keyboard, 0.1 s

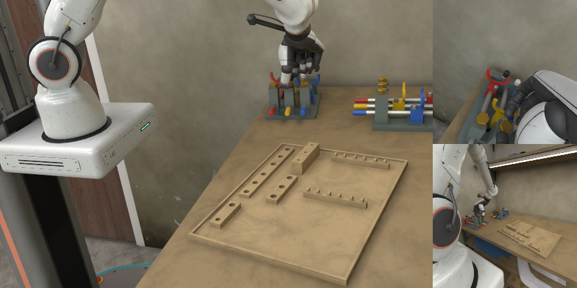R 152 444 1282, -18 98 6, 39 1 92, 14, tips 24 42 154, 25 92 156, 8 62 103, -14 57 89, -30 56 80. Base. Camera 541, -6 42 90, 99 13 0

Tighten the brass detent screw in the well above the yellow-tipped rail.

> q9 little 0 0 1
